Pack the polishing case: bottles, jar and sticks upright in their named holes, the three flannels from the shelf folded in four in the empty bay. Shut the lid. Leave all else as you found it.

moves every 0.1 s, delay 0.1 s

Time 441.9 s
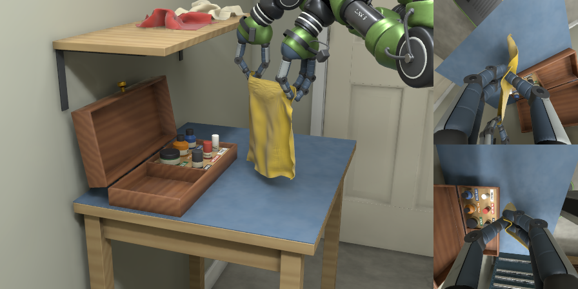C519 R517573601494599512597509479000t500498645i512504646m488506647e620542605 L539574558493599515412501452000t500506646i512493648m488497647e587539479

hold
hold
hold
hold
hold
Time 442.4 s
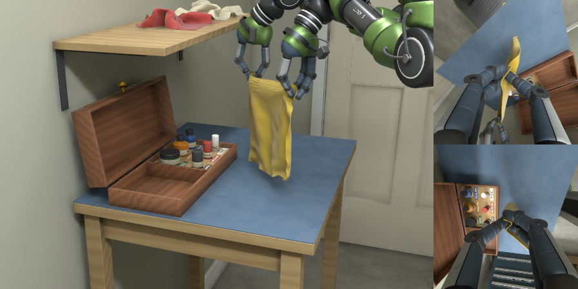C519 R517573601494599512598508480000t500498645i512504646m488506647e620542605 L539573557494599514413501452000t500506646i512493648m488497647e587540480

hold
hold
hold
hold
hold
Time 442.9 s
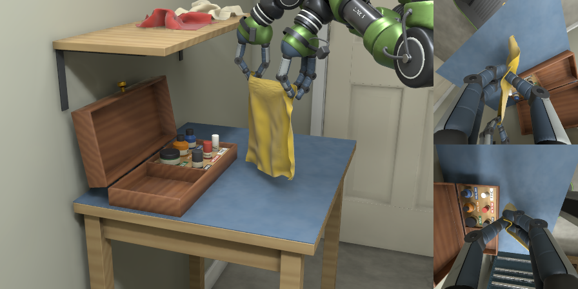C519 R517573601494599512598508480000t500498645i512504646m488506647e620542605 L539573557494599514413501452000t500506646i512493648m488497647e587540480

hold
hold
hold
R504506502 L504506501500500501500
R508513504 L508513503
